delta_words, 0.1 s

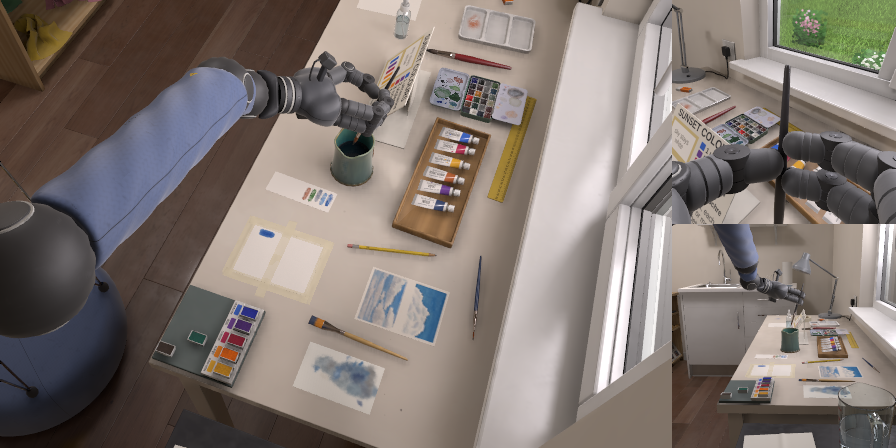R 115 838 774, 87 36 33, 35 1 -94, 0, tips 0 -12 158, 15 8 161, -15 9 161. Base. Camera 1823, 3 85 52, 100 -4 0

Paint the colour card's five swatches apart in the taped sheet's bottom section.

R down 2 near 54 tipnear 1 cw 2 tipleft 2t500519482i500488493m500490497 B500500500
